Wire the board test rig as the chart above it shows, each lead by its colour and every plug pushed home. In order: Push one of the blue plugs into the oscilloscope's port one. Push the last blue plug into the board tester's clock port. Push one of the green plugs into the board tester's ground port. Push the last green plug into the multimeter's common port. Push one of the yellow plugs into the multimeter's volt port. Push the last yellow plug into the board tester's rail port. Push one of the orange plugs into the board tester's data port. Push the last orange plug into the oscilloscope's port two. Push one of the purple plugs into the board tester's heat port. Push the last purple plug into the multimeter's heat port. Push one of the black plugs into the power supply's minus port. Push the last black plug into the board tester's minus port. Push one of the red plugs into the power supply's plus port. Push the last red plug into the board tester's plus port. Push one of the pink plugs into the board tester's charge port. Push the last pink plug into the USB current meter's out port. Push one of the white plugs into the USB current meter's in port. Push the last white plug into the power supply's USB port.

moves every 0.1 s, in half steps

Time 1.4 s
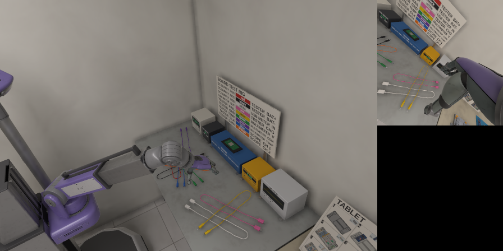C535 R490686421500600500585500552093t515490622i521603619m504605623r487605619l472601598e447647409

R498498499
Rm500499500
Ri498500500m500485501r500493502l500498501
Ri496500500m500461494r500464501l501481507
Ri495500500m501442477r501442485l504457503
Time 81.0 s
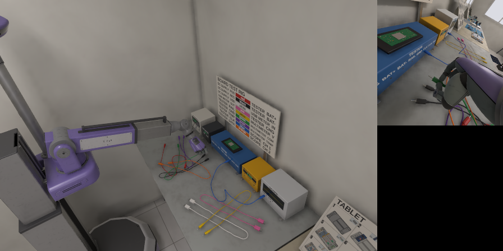C535 R497758533520597516552504415000t519537605i519556603m507532570r492529564l483531556e448702536

R599506432495508497500
R581526457496506498500
R562544481497504496500
R539550501
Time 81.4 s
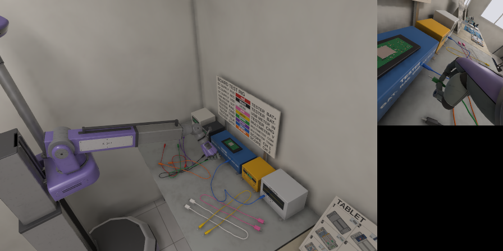C535 R513763524521597513549501413000t519537605i519556603m507532570r492529564l483531556e464707531

R522542504
R510524503
R504508502
hold
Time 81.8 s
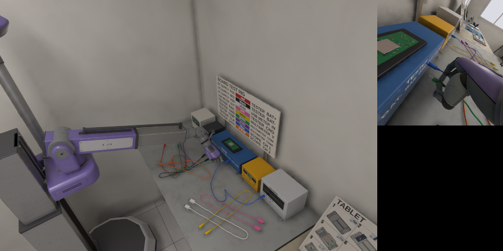C535 R517768525522597512548500412000t519537605i519556603m507532570r492529564l483531556e467713532

hold
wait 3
R496498498
hold
hold
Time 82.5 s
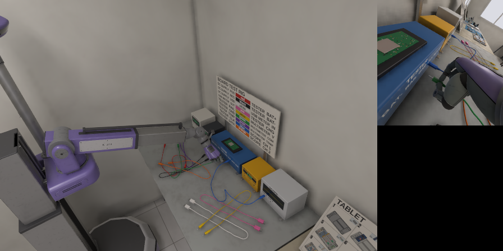C535 R516769525522597512548500412000t519537605i519556603m507532570r492529564l483531556e467713532

Rt501522480i504483488r500500499
hold
hold
R506498505
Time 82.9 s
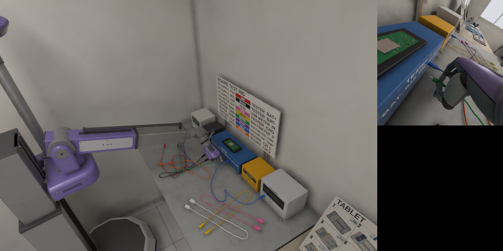C535 R516769525522597512548500412000t518538605i519557603m507532570r492529564l483531556e467713532

R515496511499500502500
R521496512
R520498509
R514498507
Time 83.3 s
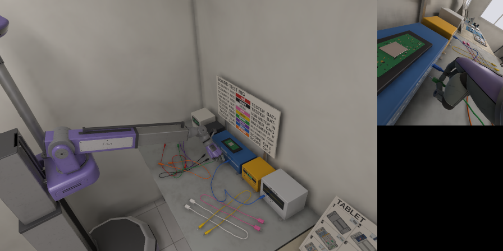C535 R520768527521597511548500412000t518538605i519557604m507532570r492529564l483531556e471713534

R511498505
hold
hold
hold
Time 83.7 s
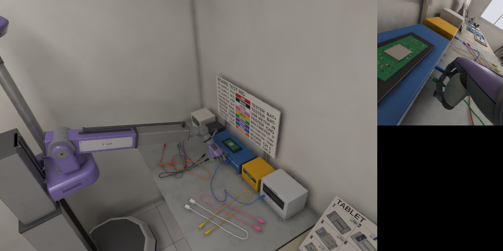C535 R521768528521597512548500412000t518538605i519557604m507532570r492529564l483531556e472713535

hold
R502498501
R507498503500504500500
R511498505500506500500
R513498506500506500500
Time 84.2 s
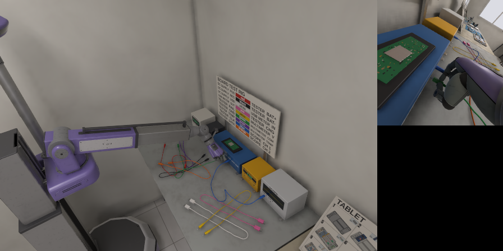C535 R522768528521597511546500411000t518538605i519557604m507532570r492529564l483531556e473713536

R513498506500506500500
R512496508501508498500
R514498509501508498500
R515500510500506500500
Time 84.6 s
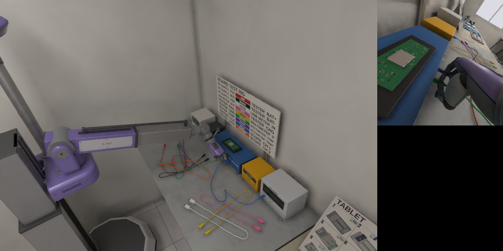C535 R523768529523597510542500409000t515539604i519558605m507532570r492529564l483531556e475713538

R516500508500504500500
hold
hold
R505500504t505516487i503485490
R501500503t502506496i501495497
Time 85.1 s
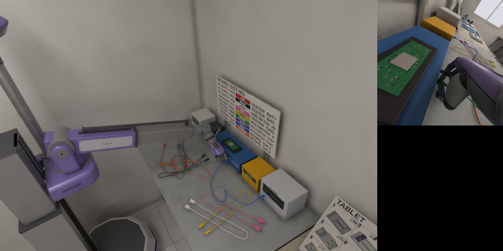C535 R525768529523597510540500408000t514539604i519558605m507533570r492529564l483531556e477713539

R499500502t500499500i500501500r500500501
R498500499r500500501
Rt500499500i500501501r500500499
Rt500499500i500501501r500500499
Rt499496500i499504501
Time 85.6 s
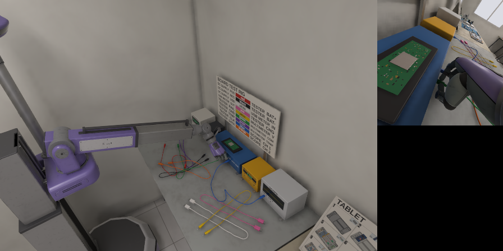C535 R525768530523597510540500408000t514538604i519559605m507533570r492529564l483531557e477713539

Rt501494501i499507501m500500505r500500503l500500503
Rt502495501i498506500m500501510r500499505l500500505
Rt503497500i500502499m500502511r499501509l500501510
R495484497t502498499i500500499m500502509l500500505
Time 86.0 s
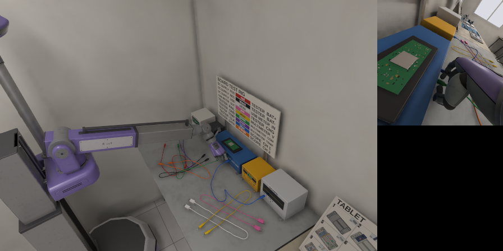C535 R524769530523597510540500408002t516532605i518566606m507533578r492528570l482531562e477714539

R491462496t502498499m499502507l500500506
R476444504r500501503l500501506
R454444522502500496500m500501503r500501503
R428454548503500495500m500501502r500501502l500501502
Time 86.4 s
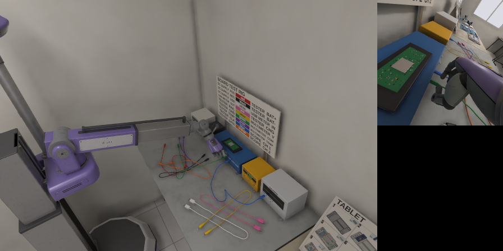C535 R520760531523597510540500408005t517530604i518565605m506535585r492530577l482532569e472706540

R406472566503500493500m500501502r500501501l500501502
R394484578504500491500
R389488584504500491500m500501501
R389488584504500491500
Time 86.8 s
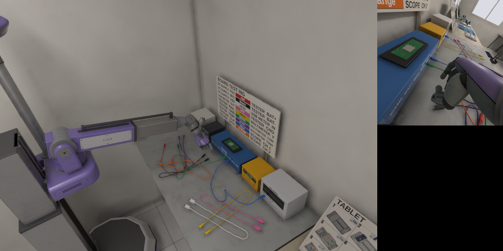C535 R501756545529595512540500408005t518530604i518565605m506536587r492531578l482532570e452703550

R389488584504500491500
R393490580506500492500
R403490573506500492500
R417490562503500493500
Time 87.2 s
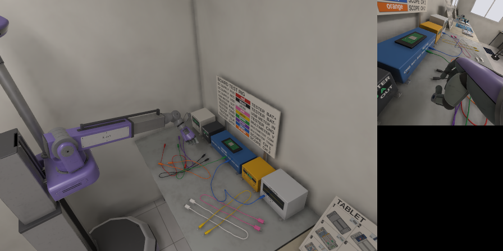C535 R481754561535592515540500408006t518530604i518565605m506536587r492531578l482532570e431702562

R433492552503500495500
R455496534
R477498516
hold
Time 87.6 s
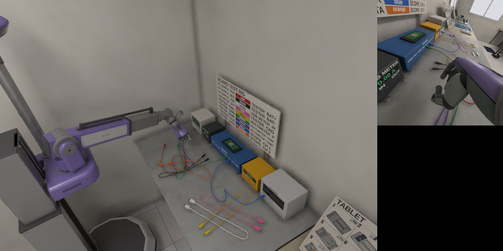C535 R471753569538591516540499408006t518530604i518565605m506536587r492531578l482532570e421702568

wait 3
R501498498
R502498496
hold
hold
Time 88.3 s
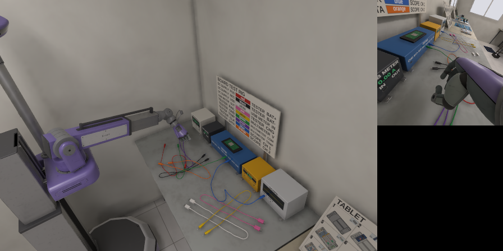C535 R471753569537591516540500408006t518530604i518565605m506536587r492531578l482532570e422702567

hold
B500497500
B500488500
B500474500
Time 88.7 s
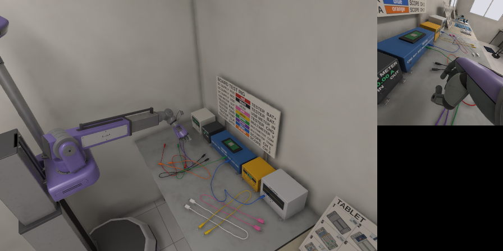C535 R473753567537591516540499408006t518530604i518565605m506536587r492531578l482532570e423702566

B500460500
B501450500
B501442500
R500498500 B500438500
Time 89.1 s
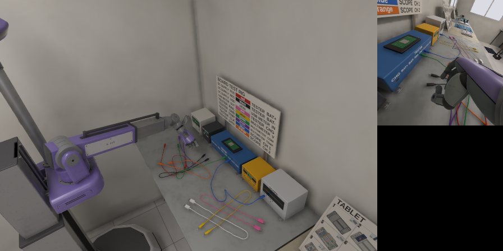C535 R485753548537591516540500408006t518530604i518565605m506536587r492531578l482532570e433702549

B500437500
B501438500
B501445500
B500453500
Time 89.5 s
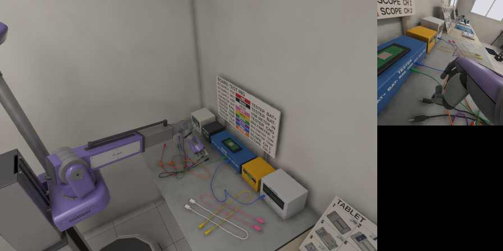C535 R498753527537591516540500408006t518530604i518565605m506536587r492531578l482532570e447702528

B500464500
B500478500
hold
hold
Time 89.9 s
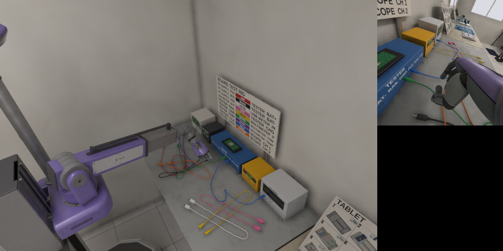C535 R502753520537591516540500408006t518530604i518565605m506536587r492531578l482532570e452702519

hold
hold
hold
hold
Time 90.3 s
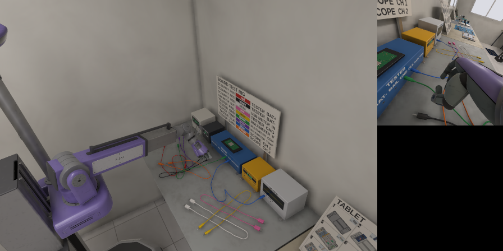C535 R502753520537591516540500408006t518530604i518565605m506536587r492531578l482532570e452702519

R482500514500488500500
R466502530499476502500
R445502549498462504500
R435504562498452504500
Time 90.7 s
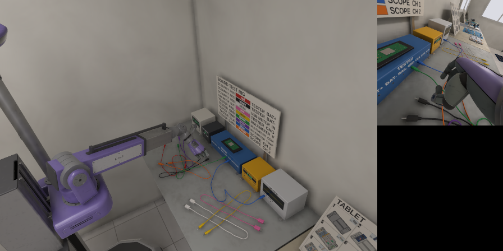C535 R494754528533592521556500417006t518530604i518565605m506536587r492531578l482532570e446702520

R422506576497442505500
R414506583497436505500
R409506589496432505500
R409506589496432503500
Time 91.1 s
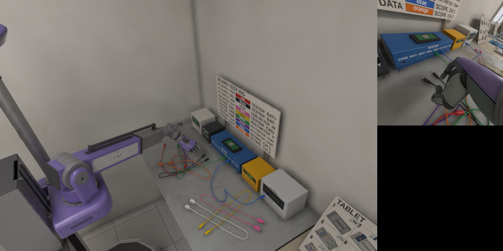C535 R477756545519594529585499447006t518530604i518565605m506536587r492531578l482532570e430702522

R408506591496432503500
R408506591496432505500
R408506591496432503500
R412508587496434503500
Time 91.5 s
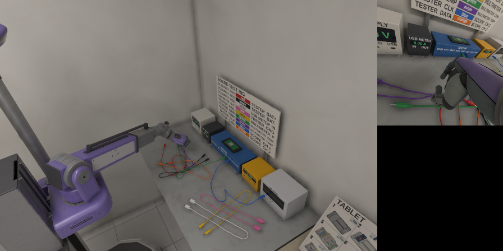C535 R459757563504595531599499489006t518530604i518565605m506536587r492531578l482532570e418703525

R425518573497444501500
R444532557497456501500
R467544533499474502500
R487544514
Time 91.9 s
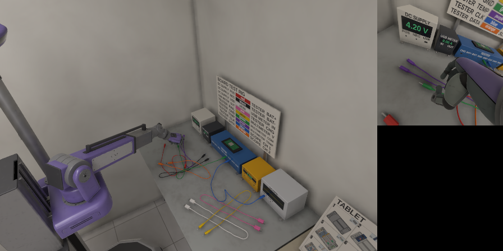C535 R449764573496596529599500514006t518530604i518565605m506536587r492531578l482532570e413707529

R498530499
hold
hold
hold
R499514511
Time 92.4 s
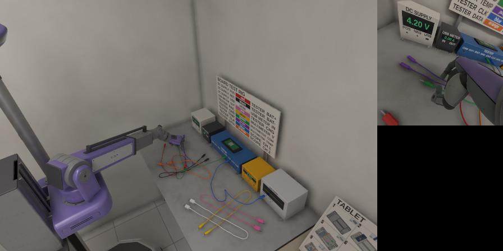C535 R449767573495596529599500515006t518530604i518565605m506536587r492531578l482532570e413711529

R498528523
R497540525
R498538519
R500532509
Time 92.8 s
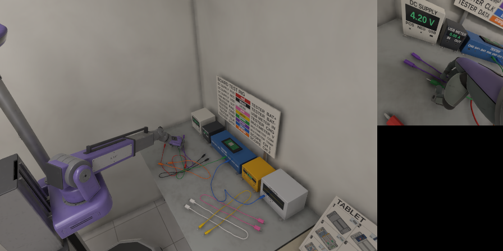C535 R448774577495596529599500515006t518530604i518565605m506536587r492531578l482532570e413717534

R501522503
R499512497
R499504497
hold
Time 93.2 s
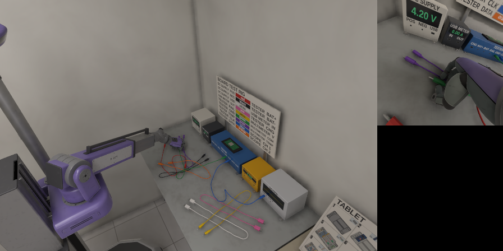C535 R448776578496596529599500515006t518530604i518566605m506536587r492531578l482532570e413719535

hold
R499504497
hold
hold
Rt500501500i500501501
Rt500505500
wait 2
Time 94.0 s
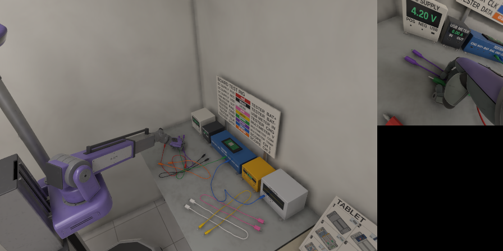C535 R448777577496596529599500515002t518533604i518566604m506536587r492531578l482532570e413720535

Rt500502500i499501501
hold
Rt500501500
Rt500501500
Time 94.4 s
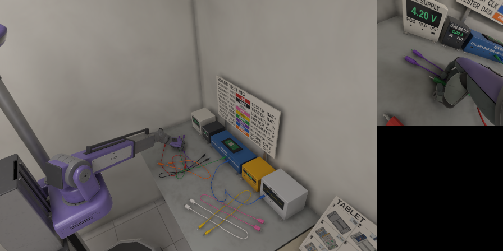C535 R448777578496596529599500515001t518536604i518566604m506536587r492531578l482532570e413720535

Rt500502500
hold
hold
Rt500501500
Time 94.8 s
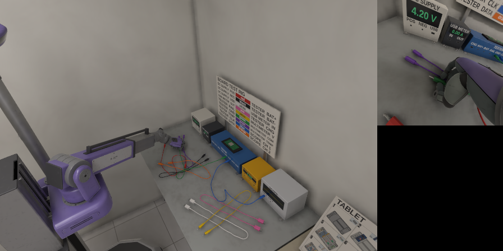C535 R448777578496596529599500515000t518537604i518566604m506536587r492531578l482532570e413720535

Rt500501500
Rt500501500
Rt500501500
Rt500498500
